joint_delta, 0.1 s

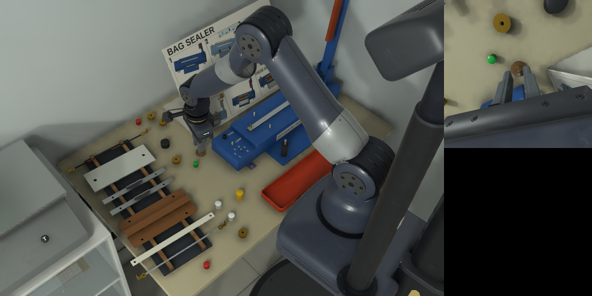R joints -5 56 83 0 41 -64, 544 44 40, 0 0 -100, 94 -35 0, 20. Torso joints 532. Base. Camera -176 714 1185, 44 -47 -76, -73 -68 0

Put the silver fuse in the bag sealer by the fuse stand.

R500512497500490500500
